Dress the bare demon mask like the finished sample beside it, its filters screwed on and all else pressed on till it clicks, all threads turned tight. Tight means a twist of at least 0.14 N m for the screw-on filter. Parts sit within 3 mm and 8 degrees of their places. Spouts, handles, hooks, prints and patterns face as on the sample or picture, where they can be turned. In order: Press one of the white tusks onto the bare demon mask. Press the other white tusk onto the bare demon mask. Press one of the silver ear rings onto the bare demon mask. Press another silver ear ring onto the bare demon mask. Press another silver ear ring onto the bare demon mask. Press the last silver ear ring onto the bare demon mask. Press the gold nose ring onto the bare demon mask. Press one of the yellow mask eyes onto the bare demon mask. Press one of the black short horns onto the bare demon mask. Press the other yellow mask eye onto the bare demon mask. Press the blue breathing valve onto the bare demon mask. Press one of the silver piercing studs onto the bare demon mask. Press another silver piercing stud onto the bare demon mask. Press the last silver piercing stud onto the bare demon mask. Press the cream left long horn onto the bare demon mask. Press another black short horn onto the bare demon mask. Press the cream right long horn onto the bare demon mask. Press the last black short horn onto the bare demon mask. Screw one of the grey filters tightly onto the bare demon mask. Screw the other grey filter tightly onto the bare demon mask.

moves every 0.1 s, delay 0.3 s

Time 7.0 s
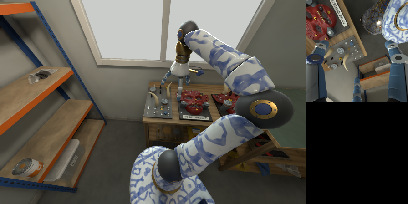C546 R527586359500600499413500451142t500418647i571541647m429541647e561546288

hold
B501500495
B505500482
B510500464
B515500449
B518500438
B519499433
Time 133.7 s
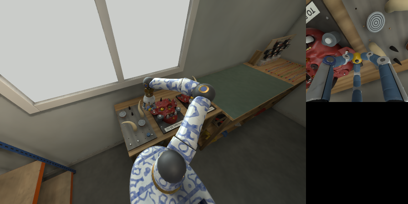C546 R492657383500600500416500554021t500481646i517509646m484509646e555578338

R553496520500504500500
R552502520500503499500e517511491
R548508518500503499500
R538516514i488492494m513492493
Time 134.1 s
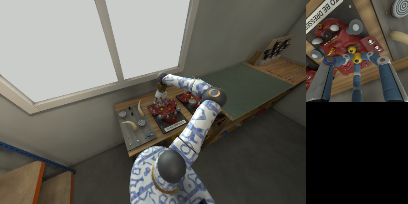C546 R516654393499600500420500559021t500481646i517509646m484509646e567579330

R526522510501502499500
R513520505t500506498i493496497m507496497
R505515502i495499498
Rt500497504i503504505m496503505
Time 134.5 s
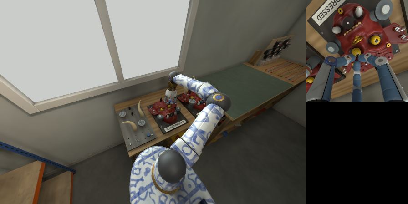C546 R533660399499600499422500562000t500490643i508503642m494503641e571585328

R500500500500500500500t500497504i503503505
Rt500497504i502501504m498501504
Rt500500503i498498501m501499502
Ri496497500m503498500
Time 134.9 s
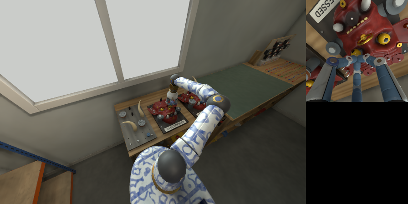C546 R534663400500600500422500562002t500492643i509505644m493504644e572587329

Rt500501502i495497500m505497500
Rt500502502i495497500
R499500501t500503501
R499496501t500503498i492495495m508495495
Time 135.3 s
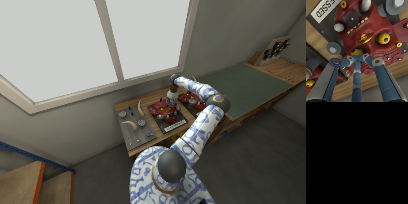C546 R535662400500600500422500562001t500493646i508504647m492505647e572586329

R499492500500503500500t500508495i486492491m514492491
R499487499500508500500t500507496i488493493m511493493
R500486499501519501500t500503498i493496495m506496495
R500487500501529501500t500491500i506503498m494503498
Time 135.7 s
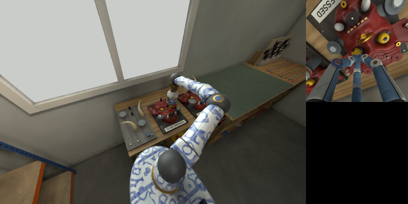C546 R535661400500600500422500563000t500493647i507504648m494504648e572586328

R500489499501536501500t500479500i517510499m483510499
R500490499501538502500t500479501i518511500m482511500
R501491499501539502500
R501491498501538502500t500494500
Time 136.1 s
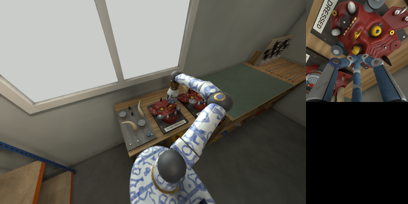C546 R534655399499600501452499588011t500485646i511506646m489506646e570580326

R501492497501534502500i503502500
R502495496501529502500
R502498496500528502500m499500500
R502501495500530502500e501494494
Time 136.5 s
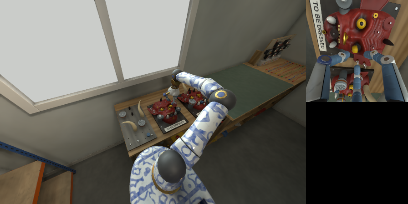C546 R535652399498600503505497600042t500471647i525514647m475515646e569574323

R503505495500533502500
R503506496501536503500
R501507497501539503500
R501508498500539504500
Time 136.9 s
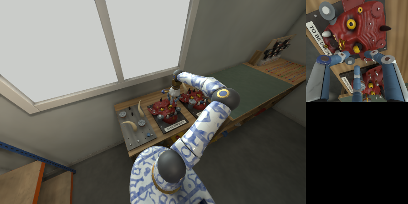C546 R536652397497600505547497588043t500470647i525515647m474515647e569571321

R501509498500539504500
R501510499500538504500
R500509499500533503500
R500508499500528503500
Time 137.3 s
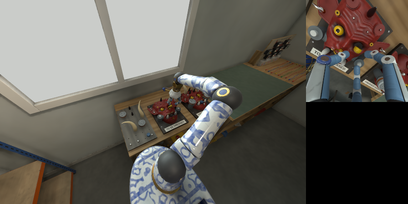C546 R536656396495600507588500548043t500470647i525515647m474515647e567567319

R500506499500521503500
R500504500500514502500
R500502500500507501500
hold
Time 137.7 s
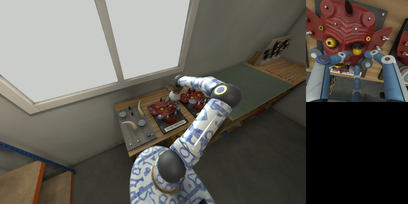C546 R537659396495599509600505508043t500470647i525515647m474515647e565565319

hold
hold
R500506500499499499500
R500513500498499498500
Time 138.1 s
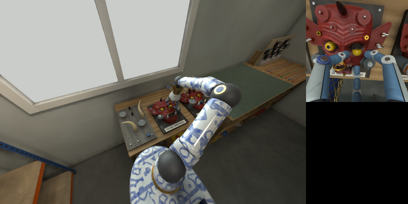C546 R537660396494599509600506502043t500470647i525515647m474515647e565565319

R500516500497499498500
R501514500498499499500
R501511500498499499500
R500508500499499499500
